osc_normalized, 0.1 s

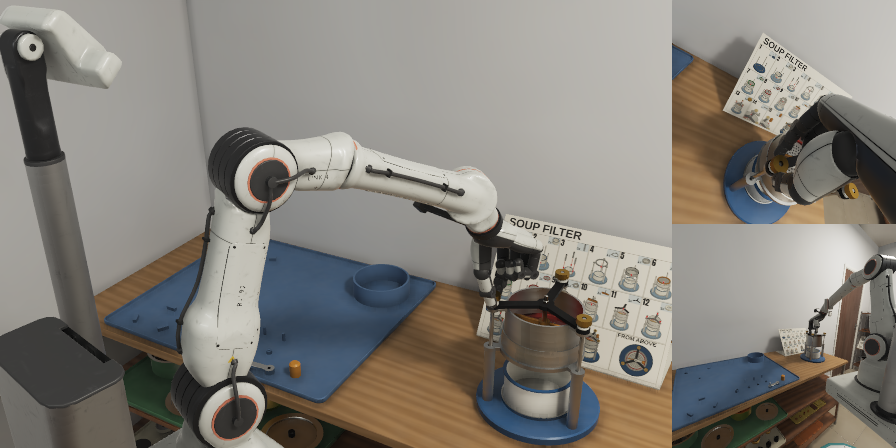R 659 -90 273, -1 -1 -100, 100 0 -1, 9, tips 14 44 176, 28 84 178, 9 63 99, -14 59 88, -31 58 80. Base. Camera -442 -795 1036, 63 65 -42, 71 -71 -4

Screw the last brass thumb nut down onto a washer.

[0.000, 0.000, 0.000, 0.000, 0.000, 0.000, 1.00, 0.000, 0.000, 0.000, 0.000, 0.000, 0.000, 0.000, 0.000, 0.000, 0.000, 0.000, 0.000, 0.000, 0.000, 0.000, 0.000, 0.000, 0.000]
